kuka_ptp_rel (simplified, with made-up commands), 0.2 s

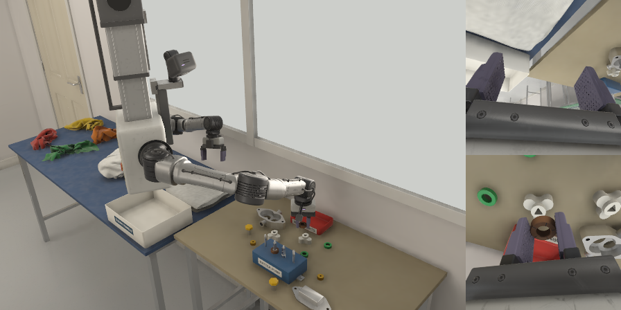R joints 89 45 -113 83 92 -66 -32, 578 -318 105, 0 0 -100, -94 35 0, 31. L joints 33 57 -39 136 85 -95 117, 326 221 190, -13 -32 -94, 79 -61 9, 94. Torso joints 423. Base. Camera -3 -1705 1173, 19 87 -45, 97 -25 -6

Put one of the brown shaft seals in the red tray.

R: PTP_REL {A1 -3.11, A2 -8.14, A3 1.84, A4 -10.76, A5 2.17, A6 -0.43, A7 11.23}
R: GRIP(19.4)
L: PTP_REL {A1 0.05, A2 0.02, A3 0.04, A4 0.03, A5 0.08, A6 -0.04, A7 0.04}
